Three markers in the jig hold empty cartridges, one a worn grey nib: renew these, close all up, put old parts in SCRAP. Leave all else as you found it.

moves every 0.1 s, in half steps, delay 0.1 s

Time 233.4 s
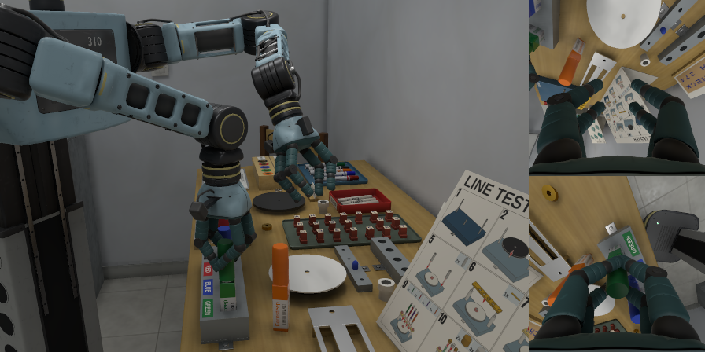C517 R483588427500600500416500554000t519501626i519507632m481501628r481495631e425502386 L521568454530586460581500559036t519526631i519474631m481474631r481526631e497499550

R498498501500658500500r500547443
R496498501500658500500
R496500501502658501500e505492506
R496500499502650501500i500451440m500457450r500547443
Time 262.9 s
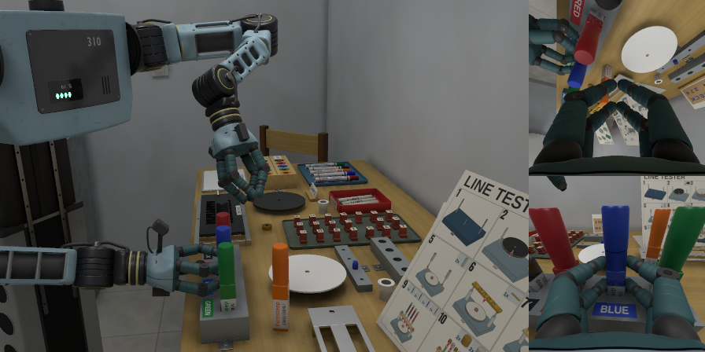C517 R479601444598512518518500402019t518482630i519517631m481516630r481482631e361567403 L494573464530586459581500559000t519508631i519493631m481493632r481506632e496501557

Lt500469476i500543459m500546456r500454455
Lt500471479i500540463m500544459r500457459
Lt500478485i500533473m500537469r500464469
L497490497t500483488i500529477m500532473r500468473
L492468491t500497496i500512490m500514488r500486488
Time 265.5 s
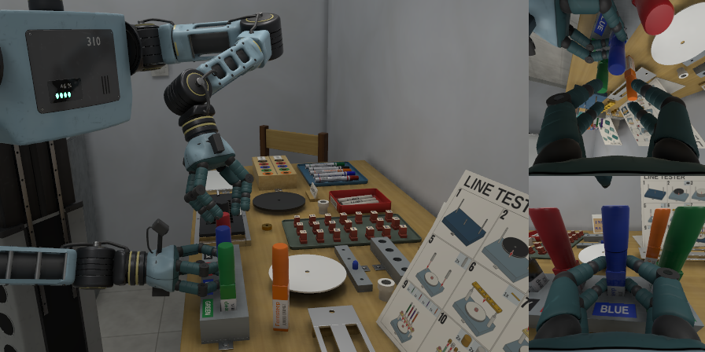C517 R479601443598512518518500402019t518482630i519517631m481516630r481482631e361567403 L483573441530586460581500559037t519526631i519474631m481473631r481526631e499502528

L500548500
L498546499
L498542499
L498528499
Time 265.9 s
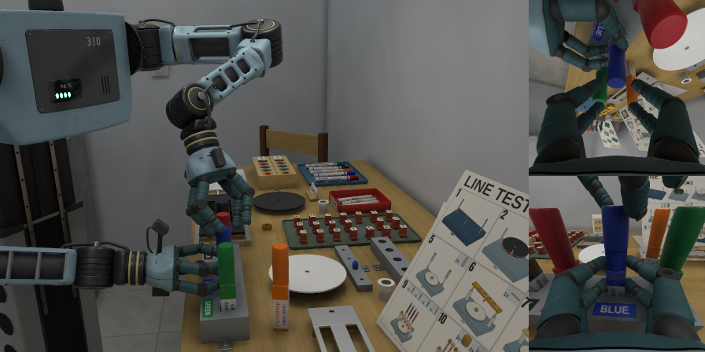C517 R479601443598512518518500402019t518482630i519517631m481516630r481482631e361567403 L483580441530586460581500559037t519526631i519474631m481473631r481526631e499506527

hold
hold
Lt500495500i500505500m500505500r500495500
hold
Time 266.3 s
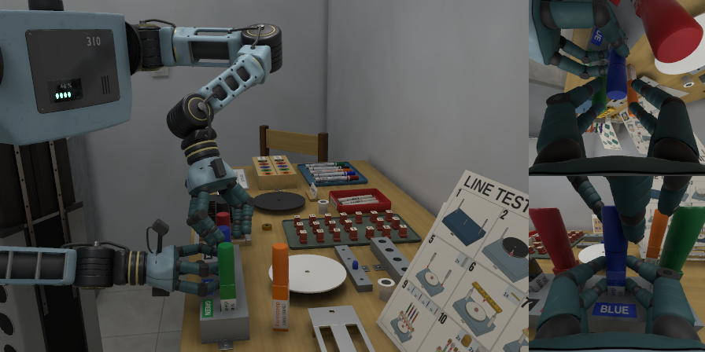C517 R479601443598512518518500402019t518482630i519517631m481516630r481482631e361567403 L483583441530586460581500559037t519526631i519474631m481474631r481526631e499508526

Lt500495500i500505500m500505500r500495500
Rt501539477m500450448r500552447 Lt500495500i500505500m500505500r500495500
Lt500495500i500505500m500505500r500495500
Lt500495500i500505500m500505500r500495500
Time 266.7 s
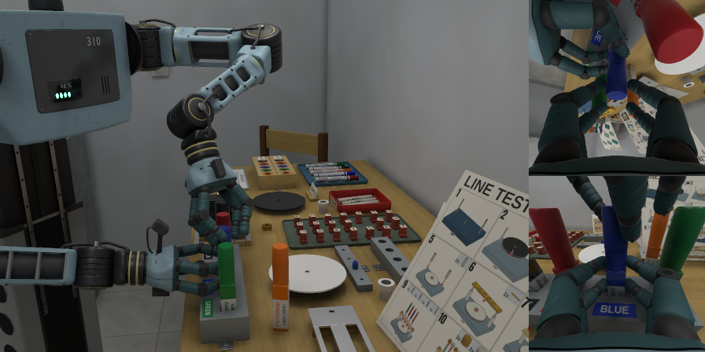C517 R479601443598512518518500402019t518482630i519517631m481516630r481482631e361567403 L483583441530586460581500559024t519520631i519479631m481480631r481520631e499508526

Lt499500500i500501500m500505500r500495500
Lm500505500r500495500
Li500500499m500505500r500495500
Lm500505500r500495500
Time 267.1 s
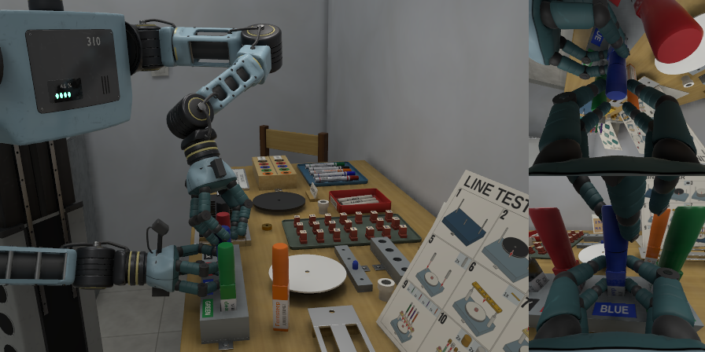C517 R479601443598512518518500402019t519482630i519517631m481516630r481482631e361567403 L483583441530586460581500559024t518520631i519480632m481485631r481515631e499508526

Lm500505500r500495500
Lm500505500r500495500
Lm500505500r500495500
Lm500505500r500495500
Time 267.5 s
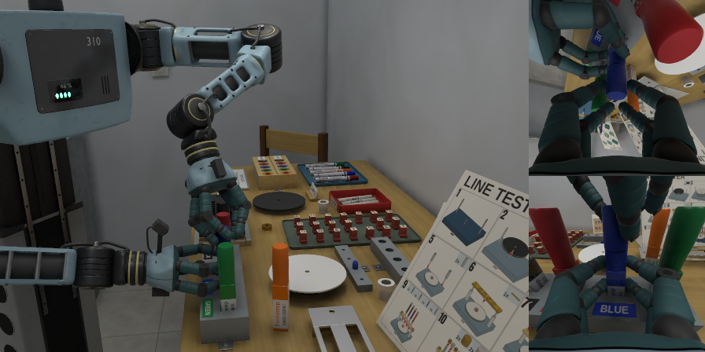C517 R479601443598512518518500402019t519482630i519517631m481516630r481482631e361567403 L483583441530586460581500559025t518520631i519479631m481491631r481509631e499508526

Lt501499500m500501500r500499500
Lt501483493i500524490m500522487r500478487
Lt500473486i500538478m500534473r500465473
Lt500479490i500531484m500528480r500472480
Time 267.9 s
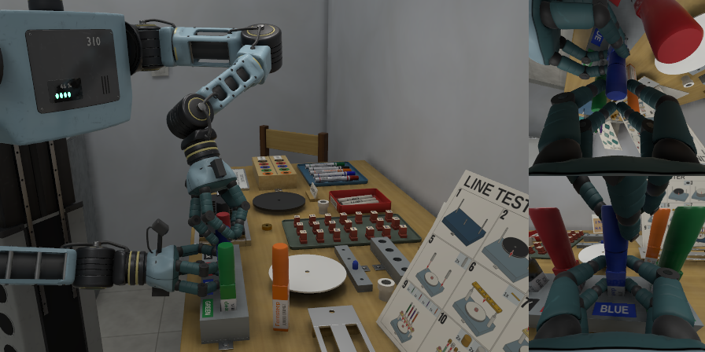C517 R479601443598512518518500402019t519482630i519517631m481516630r481482631e361567403 L483583441530586460581500559020t519517630i519481630m481494630r481505630e499508526

Lt500480491i500532483m500528480r500471480
Li500534482m500529480r500471479
Lt500479491i500535481m500530479r500469478
Lt500479490i500536479m500531477r500469476
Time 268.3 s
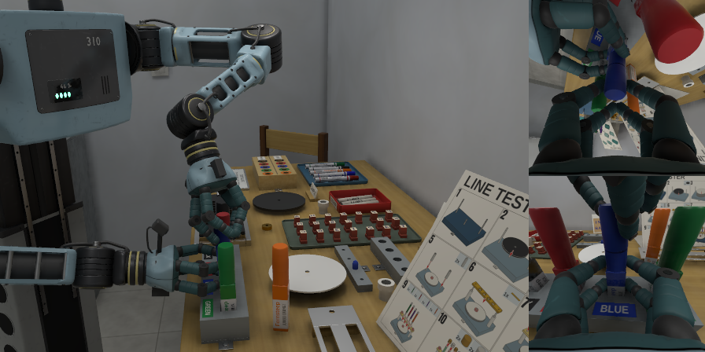C517 R479601443598512518518500402018t519482630i519517631m481516630r481482631e361567403 L483583440530586460581500559018t519516629i519481630m481495630r481505630e499508526

Lt500478489i500537478m500532476r500468475
L498492501t500477489m500533475r500467474
L498484501t500476488i500538476m500534473r500466473
L499476502t500475487i500539475m500535472r500465472
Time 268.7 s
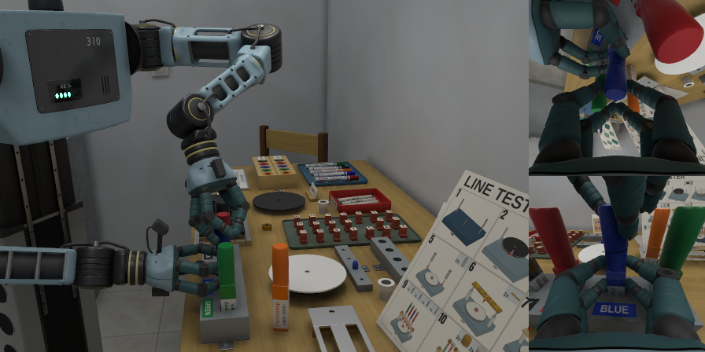C517 R479601443598512518518500402018t519482630i519517631m481516630r481482631e361567403 L483582441530586460581500559018t519516630i519482630m481495630r481505630e499507526

L499472502i500540474m500535471r500464471
L499456502t500474486i500541473m500536470r500463469
L498442501t500473486i500542472m500537469r500463468e501464511
L498432501t500472485i500543470m500538467r500462466e500458513
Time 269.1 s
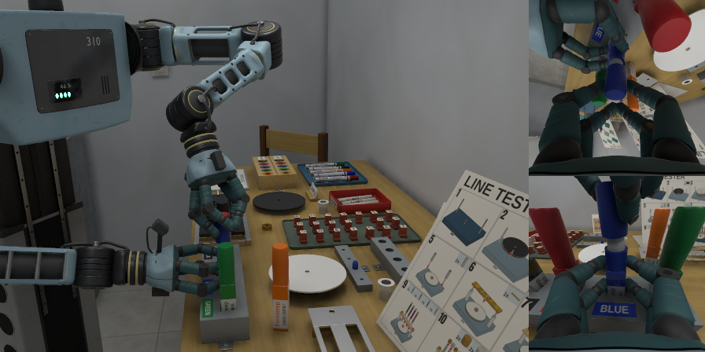C517 R479601443598512518518500402018t519482630i519517631m481516630r481482631e361567403 L483577441530586460581500559018t519516629i519482630m481495630r481505630e499504528

L498432501t500472484i500544469m500538466r500461465e499458510
L498450501t500471484i500544468m500539465r500461464
L498470499t500469482i500546464m500541461r500459460
Lt500468481i500547462m500541459r500458458
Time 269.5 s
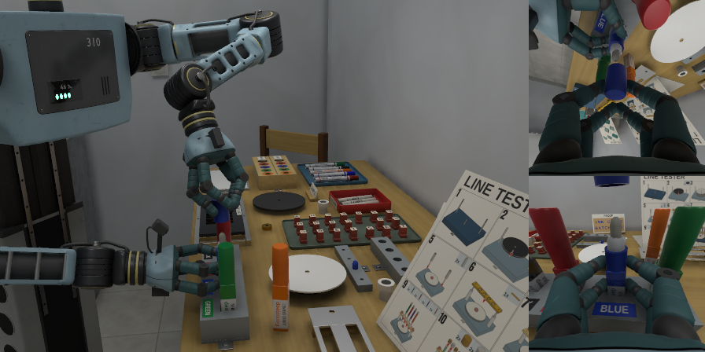C517 R479601443598512518518500402018t519482630i519517631m481516630r481482631e361567403 L483568441530586460581500559017t519515629i519482630m481495630r481504630e499499529

Lt500468480i500548461m500542458r500458457
Lt500467480i500548460m500542457r500457456
Lt500467479i500549458m500543455r500457454
L499496502t500466478i500549456m500544453r500456452
L503484511t500465477i500550455m500544452r500456451
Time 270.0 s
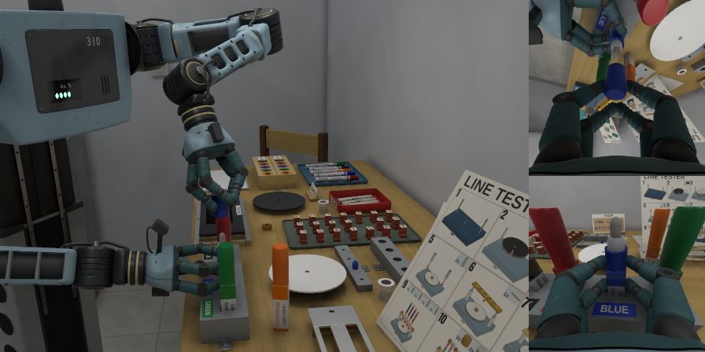C517 R479601443598512518518500402018t519482630i519517631m481516630r481482631e361567403 L483567441530586460581500559017t519515629i519482630m481496630r481504630e499499529

L509474524i500550453m500544450r500456449
L521484555t500465476i500551452m500545449r500455448
L536502582t500464475i500551450m500545447r500455446
L546526604i500551449m500545446r500455445
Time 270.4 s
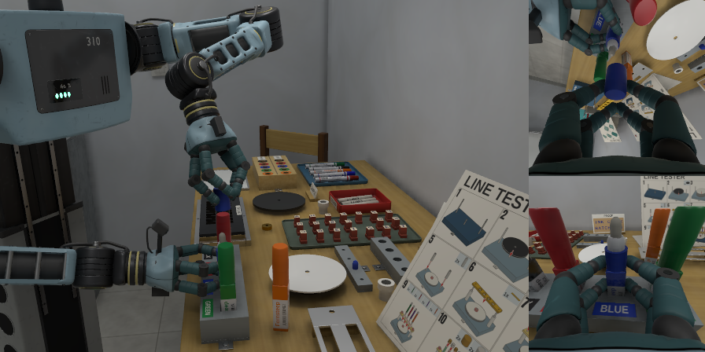C517 R479601443598512518518500402018t519482630i519517631m481516630r481482631e361567403 L485565445530586460581500559017t519515629i519482630m481496630r481504630e499497537

L551542614
L553554613
L552564610e468524618
L551570606e462526610
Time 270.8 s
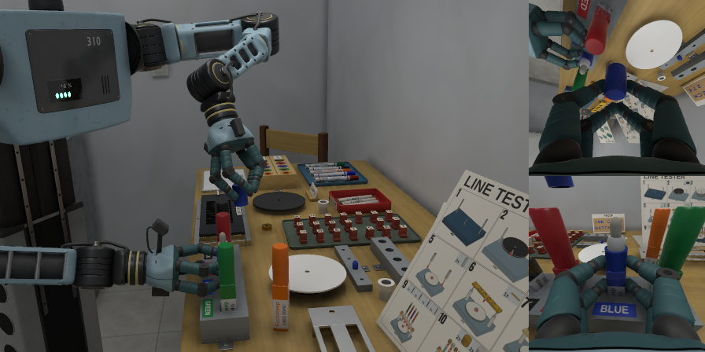C517 R479601443598512518518500402018t519482630i519517631m481516630r481482631e361567403 L493571462530586459581500559017t519515629i519482630m481496629r481504630e496502557

Rt499538477m500451447r500552446 L546574604
L540580602
L531586597
L522592580e461542559
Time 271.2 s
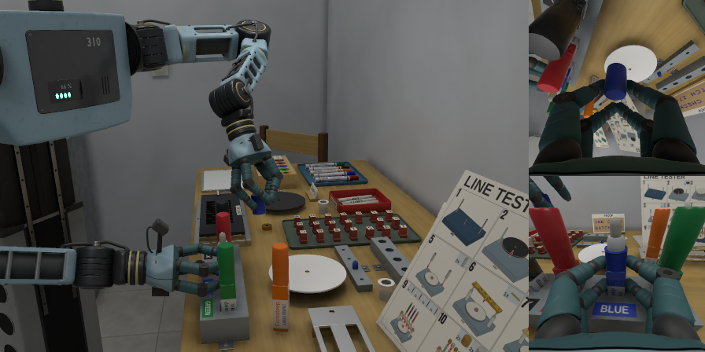C517 R479601443598512518518500402019t518482630i519517631m481516630r481482631e361567403 L500583478530586459581500559017t519515629i519482630m481496629r481504630e489506572

L511596560
L506588535
L501572517
L498546506
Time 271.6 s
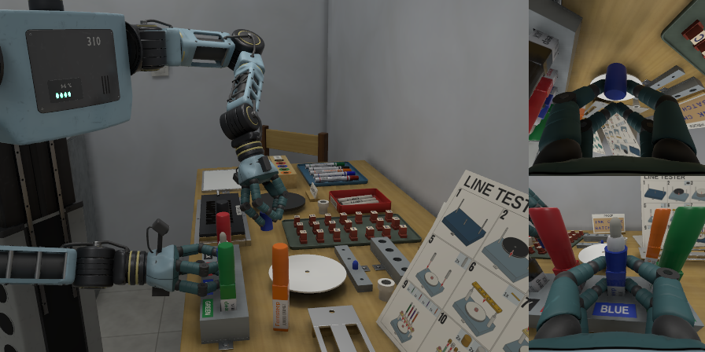C517 R479601444598512518518500402019t518482630i519517631m481516630r481482631e361567403 L503597487530586459581500559017t519515629i519482630m481496629r481504630e486512575

hold
hold
hold
hold
